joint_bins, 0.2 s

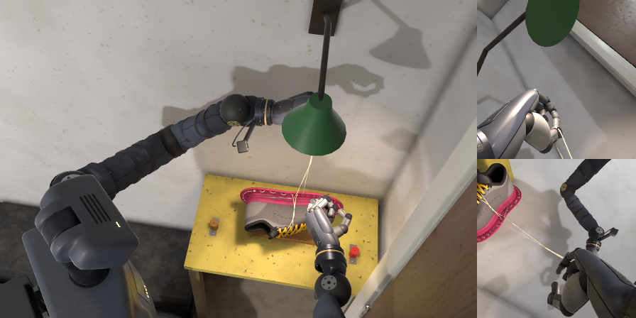R joints 115 59 -110 113 -10 7 26, 596 -104 491, 93 34 -12, -35 94 0, 7, tips 17 31 106, 18 63 108, 7 44 74, -10 40 66, -21 39 60. L joints 69 20 -30 101 43 -49 17, 638 13 607, 67 -55 -50, -38 32 -87, 0, tips 17 -42 107, 19 -51 108, 7 -45 63, -10 -43 56, -22 -42 51. Torso joints 769. Base. Camera 119 -448 1487, 28 47 -83, 87 -50 1

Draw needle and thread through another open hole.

128 128 128 128 128 128 128 18 128 128 128 128 128 128 128 128 128 128 128 128 128 128 128 131 128 129 128 130 126 128 1 128 128 128 128 128 128 128 128 128 128 128 128 128 128 128 128 128 128 128
